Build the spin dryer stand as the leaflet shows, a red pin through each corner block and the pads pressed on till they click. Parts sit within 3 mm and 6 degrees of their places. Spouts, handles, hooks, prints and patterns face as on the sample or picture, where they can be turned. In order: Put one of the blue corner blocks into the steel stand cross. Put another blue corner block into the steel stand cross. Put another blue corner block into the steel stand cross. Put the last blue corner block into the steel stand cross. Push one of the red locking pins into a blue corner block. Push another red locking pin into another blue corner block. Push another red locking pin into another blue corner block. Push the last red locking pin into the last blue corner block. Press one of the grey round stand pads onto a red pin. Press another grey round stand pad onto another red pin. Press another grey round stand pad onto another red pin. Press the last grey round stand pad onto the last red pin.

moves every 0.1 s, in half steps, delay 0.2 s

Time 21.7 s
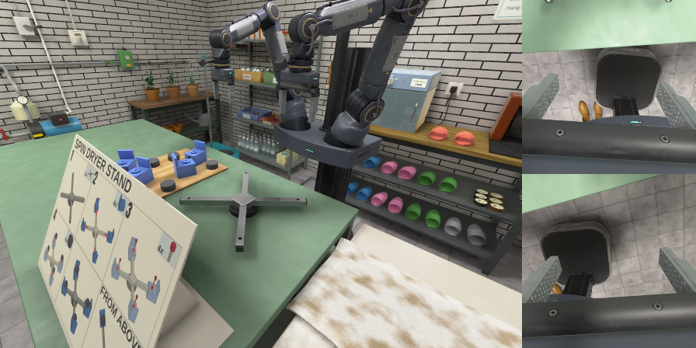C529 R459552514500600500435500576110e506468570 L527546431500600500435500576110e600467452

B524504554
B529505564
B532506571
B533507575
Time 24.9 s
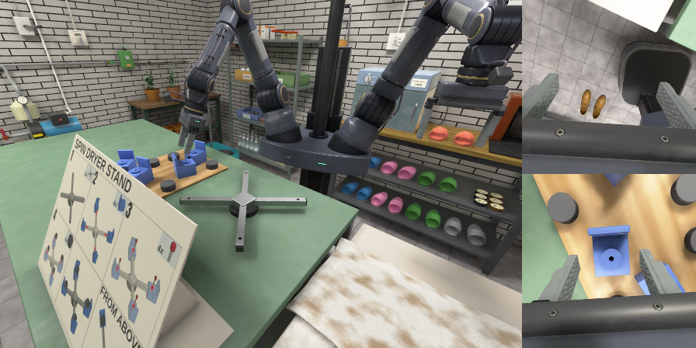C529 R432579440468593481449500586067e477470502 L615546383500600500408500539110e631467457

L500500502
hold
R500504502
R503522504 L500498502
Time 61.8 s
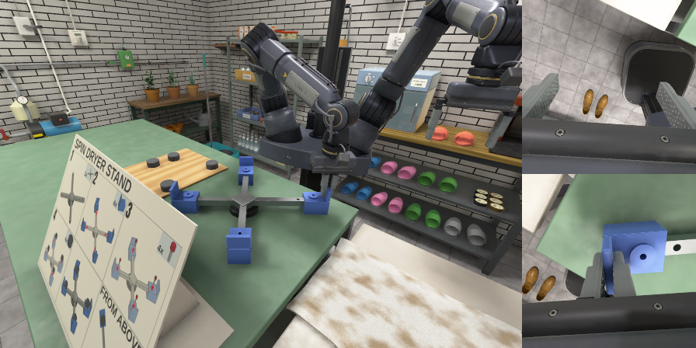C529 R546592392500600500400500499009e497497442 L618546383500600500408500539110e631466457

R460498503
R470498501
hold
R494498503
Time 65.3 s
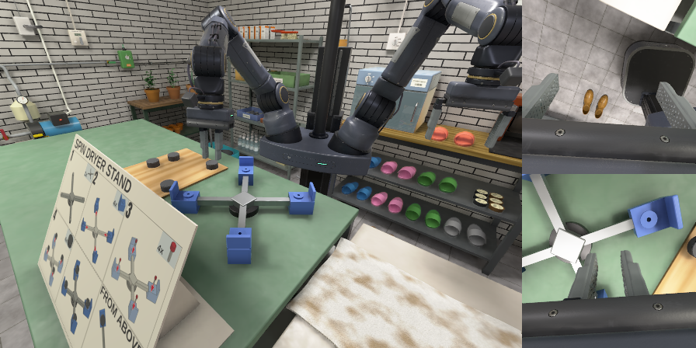C529 R460566394497599485403501526026e462486479 L617546383500600500408500539110e631467457

R367530527490516504500e461526523
R371530531490514504500e459528523
R374530534492514503500e463530519
R374530536493516505500e464532516
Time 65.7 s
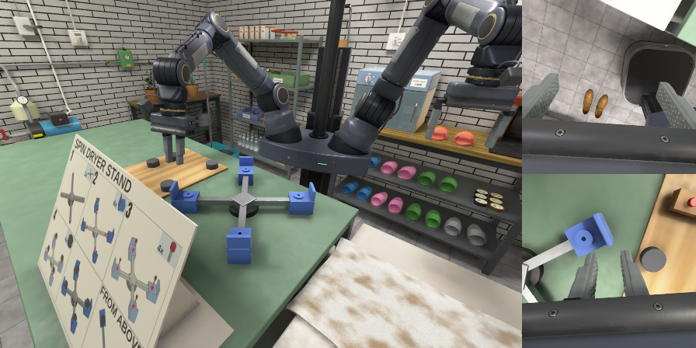C529 R433573399492598480407500537026e454490484 L617546383500600500408500539110e631467457

R373530540491516506500
R375530542491516506500
R376530544493516505500
R386528542493514505500
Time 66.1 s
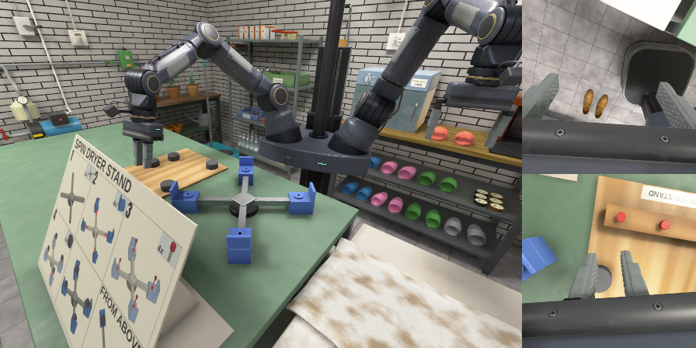C529 R407579407487596475411500546026e447497488 L617546383500600500408500539110e631467457

R396526543492512503500
R421518534494510503500
R447512521496508503500
R473504511
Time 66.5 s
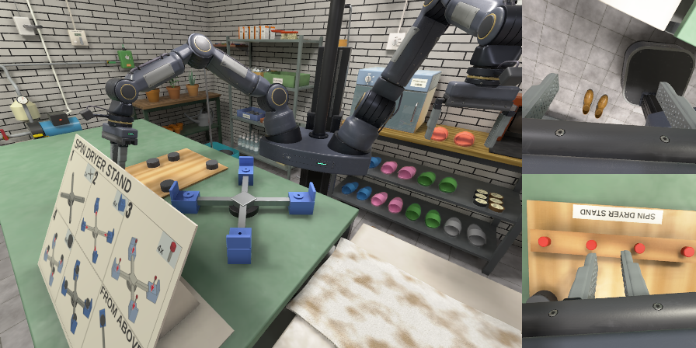C529 R384585415483595472416501555026e441506490 L617546383500600500408500539110e631467457

hold
hold
hold
hold
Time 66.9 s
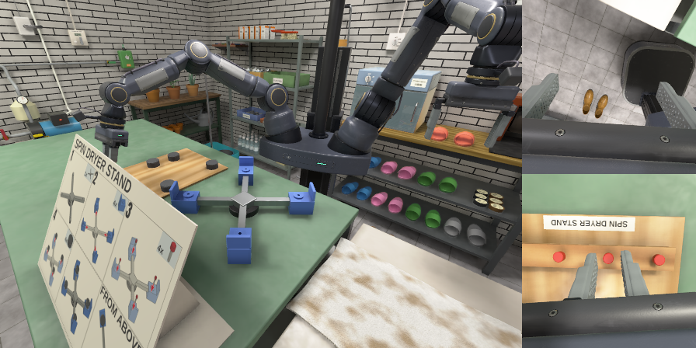C529 R378587417481594472418501557026e440508490 L617546383500600500408500539110e631467457

hold
R504498499
R506498499
hold
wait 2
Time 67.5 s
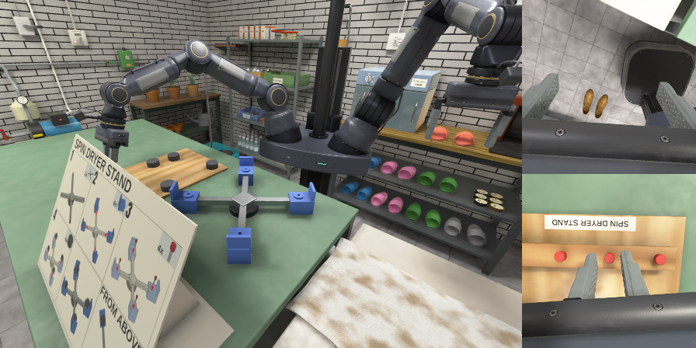C529 R379587417481594472418500557026e440508490 L617546383500600500408500539110e631467457

R500514502
R500528502500500502500
R500534502
R500524500
R502514502
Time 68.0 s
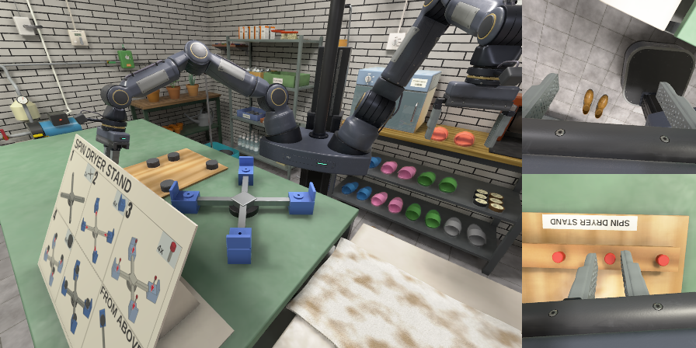C529 R379590417480594472418500557026e439509489 L617546383500600500408500539110e631467457

R502504502
hold
R502498500500500500475
hold
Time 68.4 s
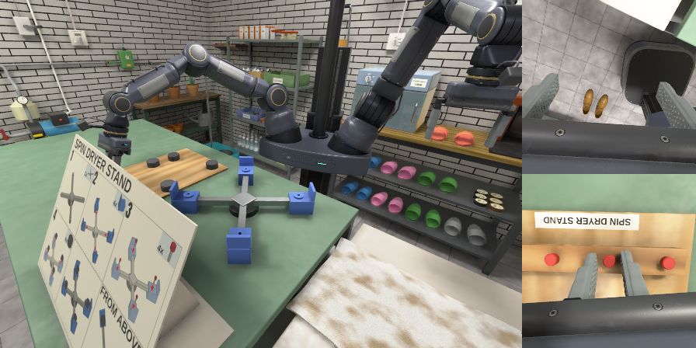C529 R379593417480594472418500557026e439510489 L617546383500600500408500539110e631467457

hold
hold
hold
hold
hold
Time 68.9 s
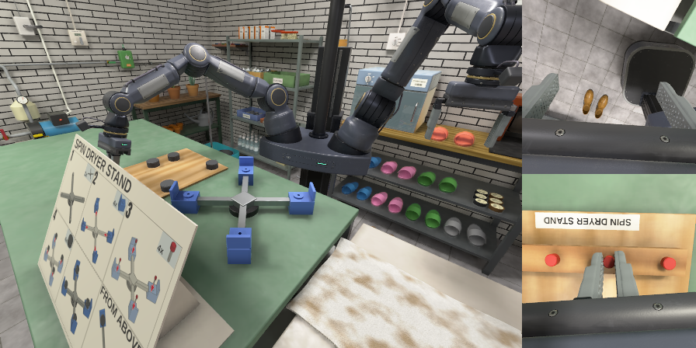C529 R379593417480594472418500557012e439510489 L617546383500600500408500539110e631467457

hold
R500474502
R502448502
R504420499
R511410496e516468507
R531402482e523460504
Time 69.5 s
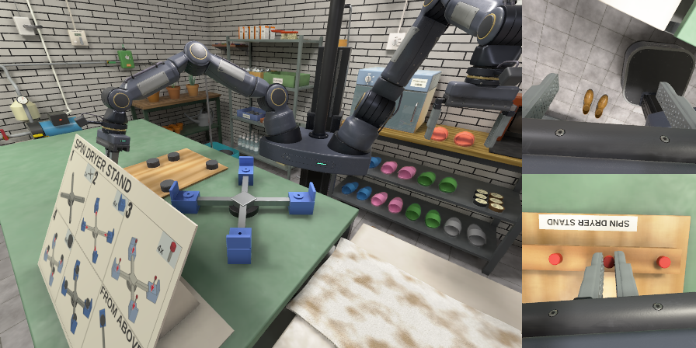C529 R379587417480594472418500557012e441506489 L617546383500600500408500539110e631467457

R558404470
R585428451
R601462442
R611492436
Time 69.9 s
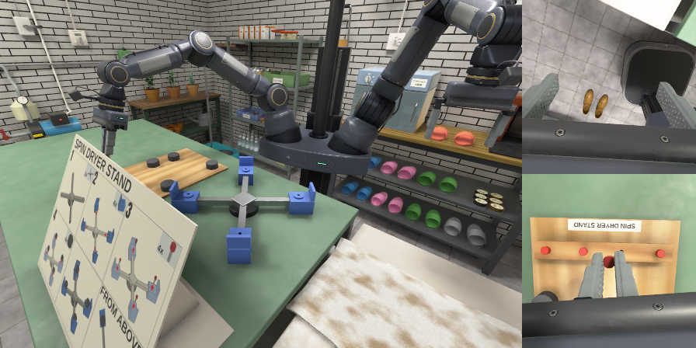C529 R387568412480594472418499557012e447497489 L617546383500600500408500539110e631467457

R613506436
R614512433
R612512434e526492461
R614512433
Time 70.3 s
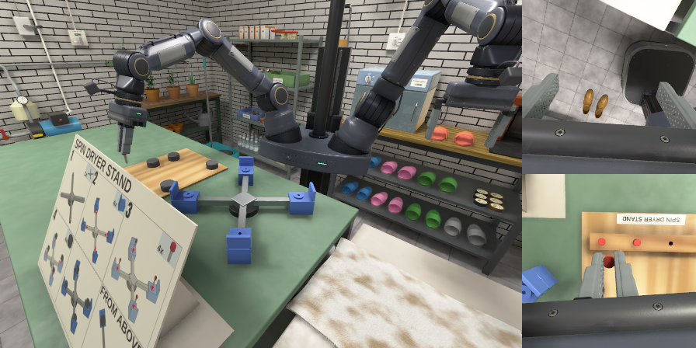C529 R409566399480594472418499557012e454491483 L617546383500600500408500539110e631467457

R613514436
R613512436
R614512433
R612512434
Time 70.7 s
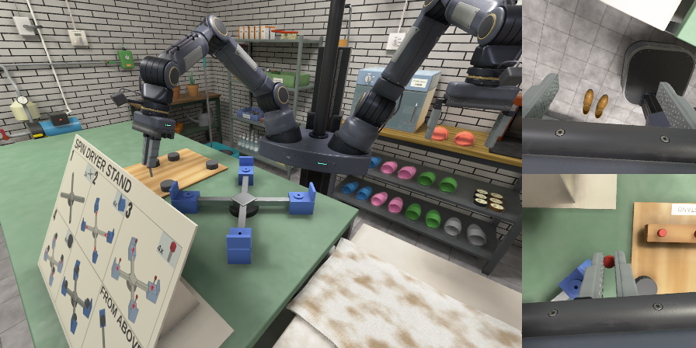C529 R432569385480594472418499557012e460490473 L617546383500600500408500539110e631466457

R609512436
R612510434e544520436
R611512436e546526435
R611512436e551528434
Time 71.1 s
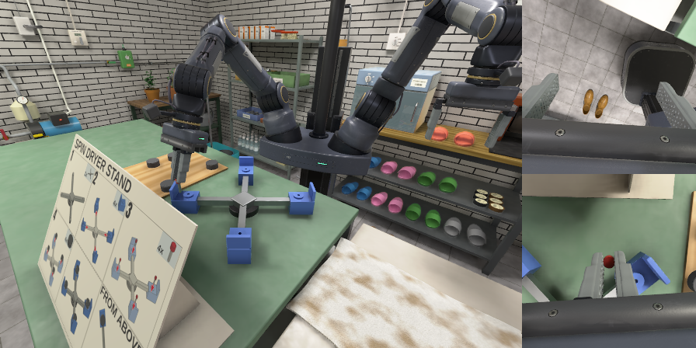C529 R455572371480594472418499557012e469493460 L617546383500600500408500539110e631467457

R611512436e559532433
R603514439
R587518450
R557526468
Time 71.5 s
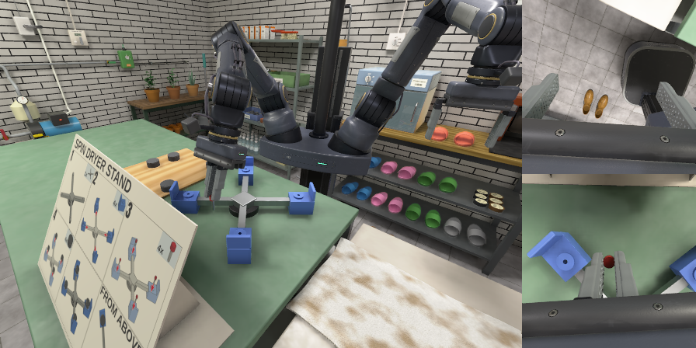C529 R478575357480594473418499557012e481499447 L618546383500600500408500539110e631467457

R526532485
R506522497
R500506502
hold
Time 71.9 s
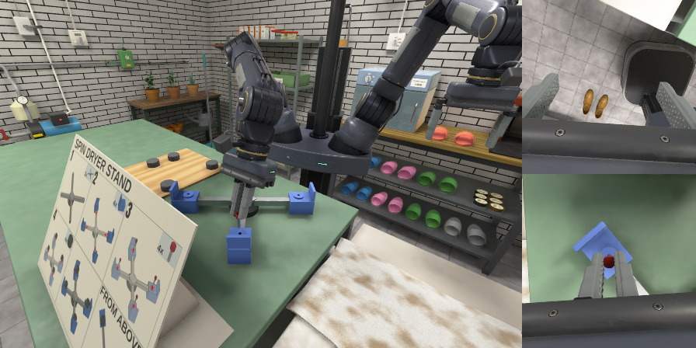C529 R488581351480594472418499557012e486503441 L618546383500600500408500539110e631467457

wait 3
R496498503
R497500505
hold
hold
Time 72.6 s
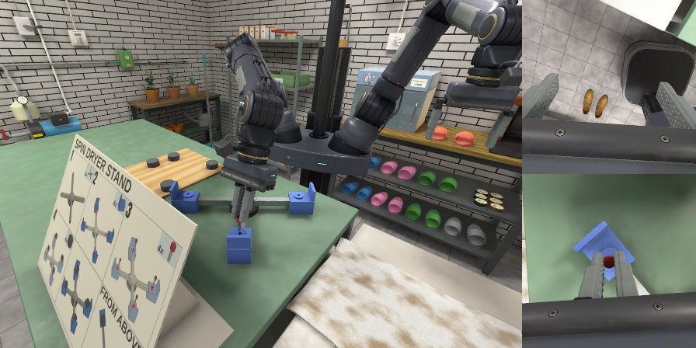C529 R488581351480594472418499557012e486503441 L618546383500600500408500539110e631467457

R498498502
hold
R500502502
R502508502
R503514504
R501516504
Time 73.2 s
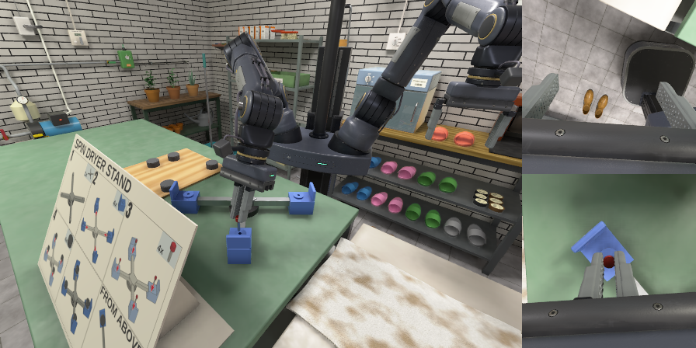C529 R488582351480594472418499557012e486504441 L618546383500600500408500539110e631467457

R498518502
R498524502
R498538502
R498550502
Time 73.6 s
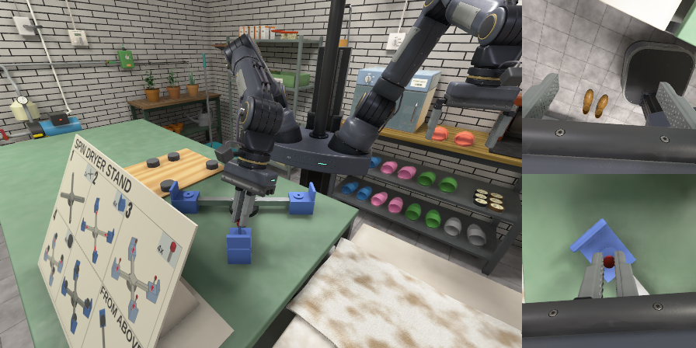C529 R488584351480594472418499557012e486504441 L618546383500600500408500539110e631467457

R498554502
R498554502
R499536504
R499512504
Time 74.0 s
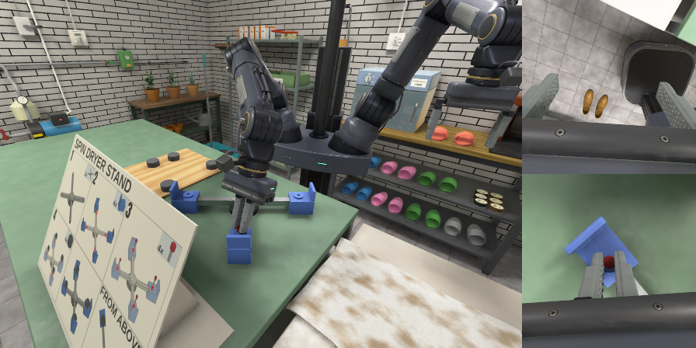C529 R488591351480594471418500557012e486507439 L618546383500600500408500539110e631467457

R499502504
R499498504
R499496504
hold
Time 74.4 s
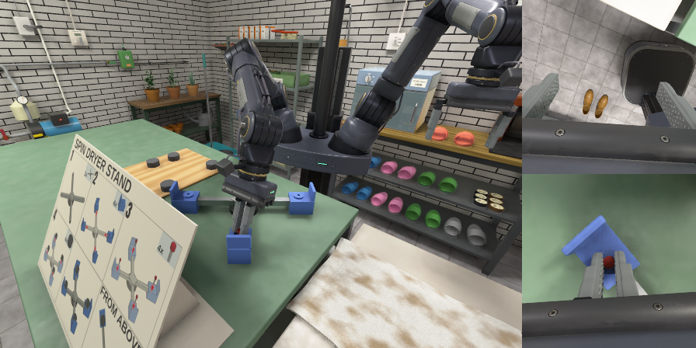C529 R488591351480594472418499557012e486507439 L618546382500600500408500539110e631467457

hold
R499496504500502500512
hold
hold
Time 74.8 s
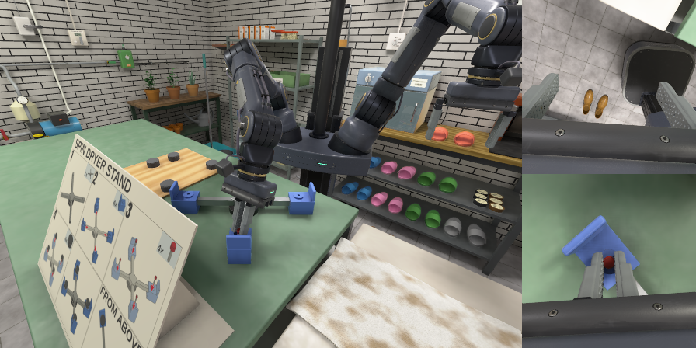C529 R488591351480594472418500557012e486507439 L618546383500600500408500539110e631467457

hold
hold
hold
hold
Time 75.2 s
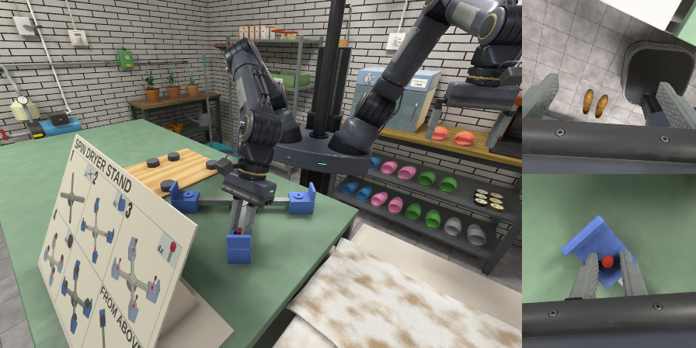C529 R488590351480594472418499557024e486506440 L618546383500600500408500539110e631467457

hold
R495476505
R484454511502500498503
R450454529504500497500e460480529
R413476548506500497500
R389492560506500497500
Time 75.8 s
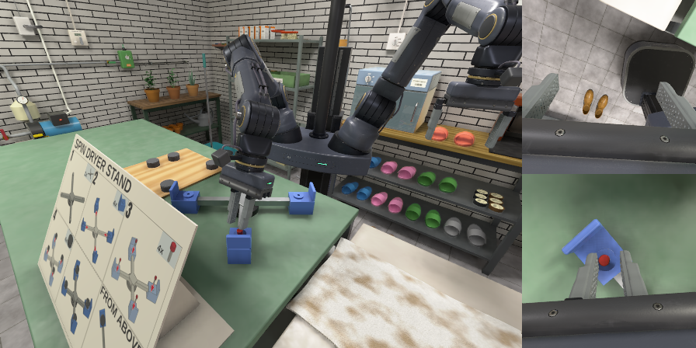C529 R484584353481594473418499557024e483503443 L618546383500600500408500539110e631467457

R385496563505500495500
R383496563
R381496565506500497500
R385496565506500497500
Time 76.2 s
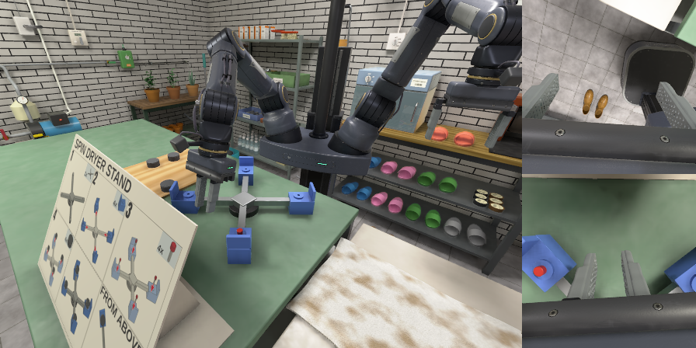C529 R460583366483596477418500557027e469500453 L618546383500600500408500539110e631467457

R381496565505500495500e442510549
R381496565505500495500e445514546
R383496563506500497500e452516541
R385494563506500497500
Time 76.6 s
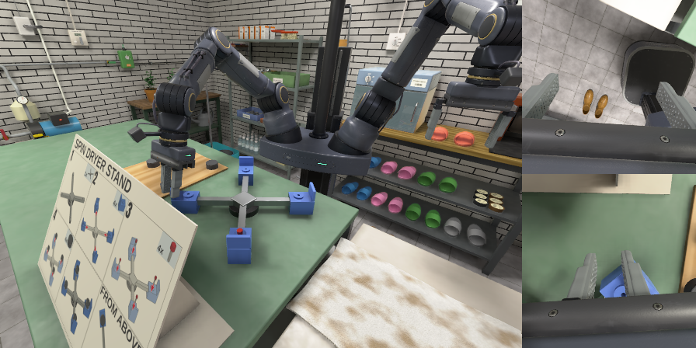C529 R436582379486597480418500557027e458500464 L617546383500600500408500539110e631467457

R383496565506500497500
R393500559506500497500
R406504553504500497500
R437518535504500497500
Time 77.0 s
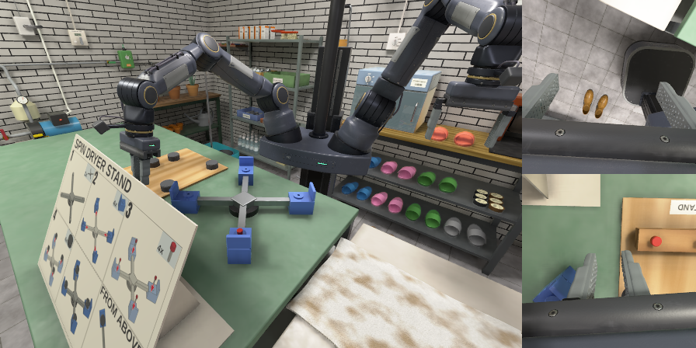C529 R413582392489598484418500557027e450505471 L617546383500600500408500539110e631467457

R467530520
R491522506
hold
R500498502
